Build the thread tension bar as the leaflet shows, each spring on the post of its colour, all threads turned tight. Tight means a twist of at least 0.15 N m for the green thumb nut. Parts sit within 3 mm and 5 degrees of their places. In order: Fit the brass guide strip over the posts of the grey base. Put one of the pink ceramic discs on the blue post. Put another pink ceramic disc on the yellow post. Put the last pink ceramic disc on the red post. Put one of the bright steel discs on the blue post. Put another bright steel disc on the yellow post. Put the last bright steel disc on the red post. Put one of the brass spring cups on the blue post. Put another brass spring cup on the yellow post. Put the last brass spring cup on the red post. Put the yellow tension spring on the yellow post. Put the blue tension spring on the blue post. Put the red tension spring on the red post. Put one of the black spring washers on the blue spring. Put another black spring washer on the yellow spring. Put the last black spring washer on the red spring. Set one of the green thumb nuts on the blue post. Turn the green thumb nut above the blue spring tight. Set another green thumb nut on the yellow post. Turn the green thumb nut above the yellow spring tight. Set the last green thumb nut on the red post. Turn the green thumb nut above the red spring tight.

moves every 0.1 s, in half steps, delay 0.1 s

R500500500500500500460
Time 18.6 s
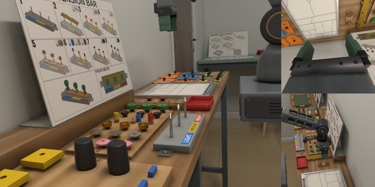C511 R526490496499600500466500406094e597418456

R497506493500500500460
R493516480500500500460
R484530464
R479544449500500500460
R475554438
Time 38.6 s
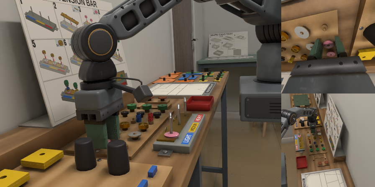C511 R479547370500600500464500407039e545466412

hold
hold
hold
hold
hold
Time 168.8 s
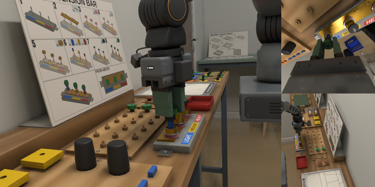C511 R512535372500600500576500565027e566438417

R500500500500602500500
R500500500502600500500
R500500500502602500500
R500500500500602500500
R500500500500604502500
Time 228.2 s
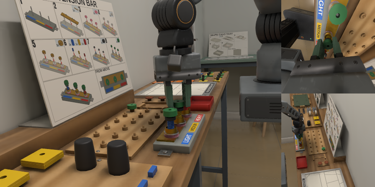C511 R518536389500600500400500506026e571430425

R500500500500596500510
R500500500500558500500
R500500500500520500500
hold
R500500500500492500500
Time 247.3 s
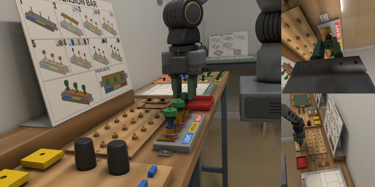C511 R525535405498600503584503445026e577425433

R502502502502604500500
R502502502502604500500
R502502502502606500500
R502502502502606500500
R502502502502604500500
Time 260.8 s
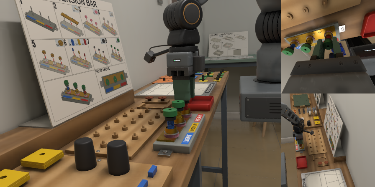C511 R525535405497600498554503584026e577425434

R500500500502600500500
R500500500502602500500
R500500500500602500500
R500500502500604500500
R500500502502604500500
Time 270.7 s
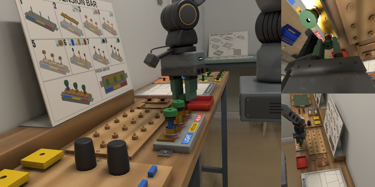C511 R525536405501600497425503566026e576425434

hold
hold
R500500500500494500500
R500500500500456500500
R500498500500416500500
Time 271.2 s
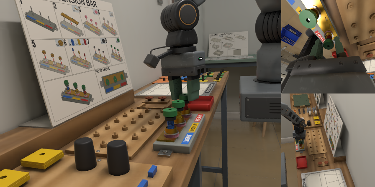C511 R525536405502600497416503555036e576425434

R500498500500402500500
R500500502498400500500
R500500502498396500500
R500500500500398500500
R500500500500400500500
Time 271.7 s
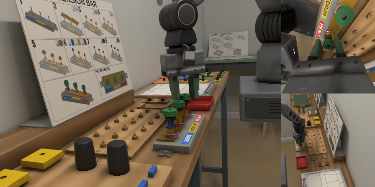C511 R525536405503600499404503471036e575426434

R500500500500398500500
R500500502500398500500
R500500502500398500500
R500500500498400498500
R500500500498398498500
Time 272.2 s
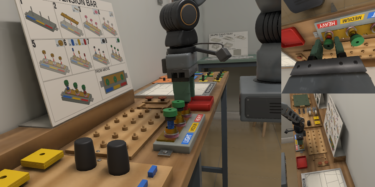C511 R525536405502600503470503405036e576426433

R500500500500398500500
R500500500500398500500
R500500500500396500500
R498500502498398500500
R498500500498400500500
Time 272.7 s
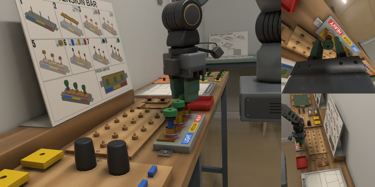C511 R525536405499600504563503423036e576426433

R498500500500398500500
R500500500500398500500
R500500500500398500500
R500498500500398500500
R500498500498396500500
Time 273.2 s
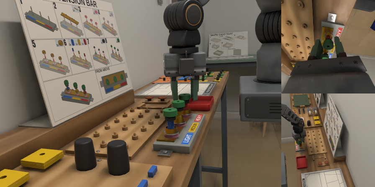C511 R524536405497600502599503509036e577425433

R500500500498400500500
R500500500500398500500
R500500498500398500500
R500500498500398500500
R500500500500398500500
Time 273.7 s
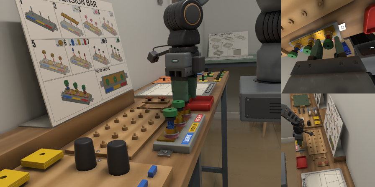C511 R525536405497600498547503588036e577425434

R500500500500406500494
R500500500498442500500
hold
R502500502500498500494
hold
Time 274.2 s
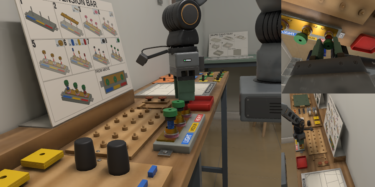C511 R525536405499600496494504600027e577425434

R500500500500500500494
hold
R500500500500500500494
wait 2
R500500500500546500500
R500500500500592500500
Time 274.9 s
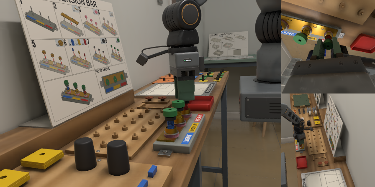C511 R525536405498600497499503600026e577425434

R500500500500604500500
R500500500500606500500
R500500500500606500500
R500500500502608500500
R500500500502606500500
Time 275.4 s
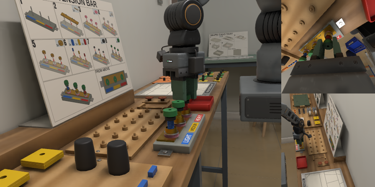C511 R525536405496600499584503554026e577425434

R500500500500608500500
R500500500500608500500
R500500502500606500500
R500500502500606500500
R500500502502608500500
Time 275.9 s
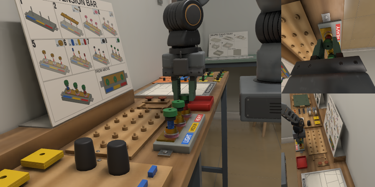C511 R525536405498600503590503456026e577425433

R500500502502608500500
R500500502502606500500
R502500502502608500500
R502500500502608500500
R502500500502608500500
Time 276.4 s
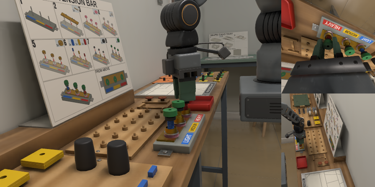C511 R525536405501600502509502400026e576426433

R502500500502606500500
R502500500502606498500
R502500500502608498500
R502500500502606498500
R502500500502606498500
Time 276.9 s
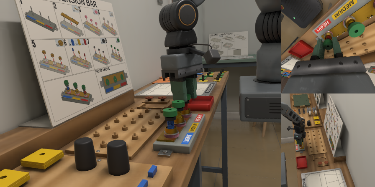C511 R525536405503600500419502441026e575426433

R502500500502608498500
R502500500502608498500
R502500500502608498500
R502500500500602498500
R502500500500564498500
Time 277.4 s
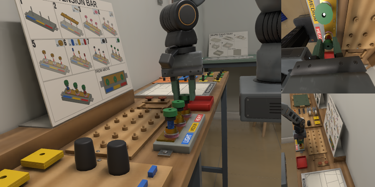C511 R525536405502600497407503536028e576426434

R502500502500526498500
hold
R502500500
R502500500500500498510
R502500500500500498508
hold
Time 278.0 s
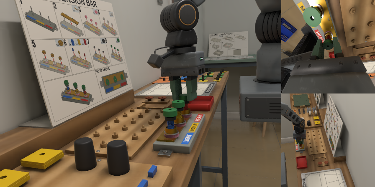C511 R525536405501600497416503553028e576425434

hold
hold
hold
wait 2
R500482500
R500466500500498500500
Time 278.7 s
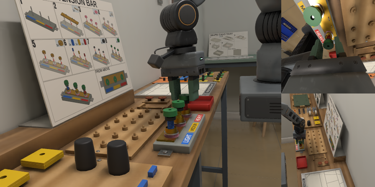C511 R525536405502600497416503554036e576426434

R500458498500488502500
R499458494500472502524
R498460489500450500500
R498466487500436500500
R501472486500430502500
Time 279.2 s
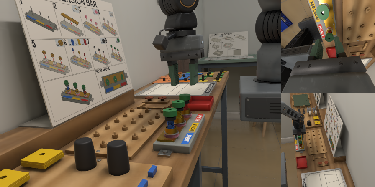C511 R525525404502600497406503534036e582423436

R501474486500428502500
R501476486500428500500
R499478486500428500500
R499478486500428502500
R501480486500430502500
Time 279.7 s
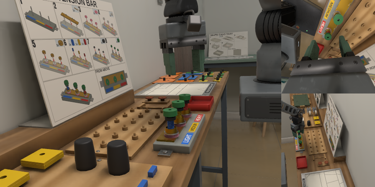C511 R525518400502600499406501466060e584422437

R499480486500428502500
R499480486500430502500
R500482488500436500500
R500484490500446500500
R499490494500464500500
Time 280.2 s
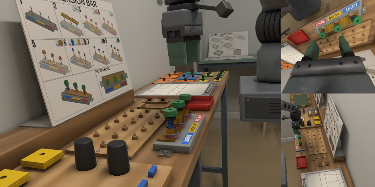C511 R525512396500600500447500415060e586421436

R501496496500482500500
R500498498500492500500
hold
hold
hold
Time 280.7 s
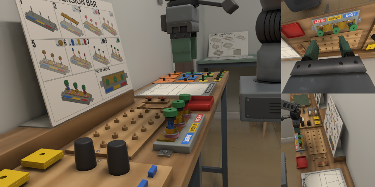C511 R525511395500600500464500407060e586421436

hold
hold
hold
hold
hold
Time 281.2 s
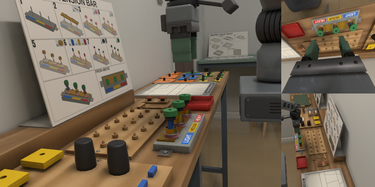C511 R525511395500600500464500407060e586421436

hold
hold
hold
hold
hold
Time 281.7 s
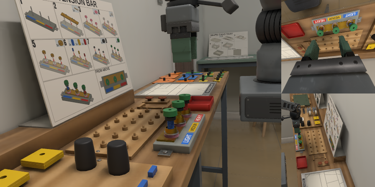C511 R525511395500600500464500407060e586421436

done
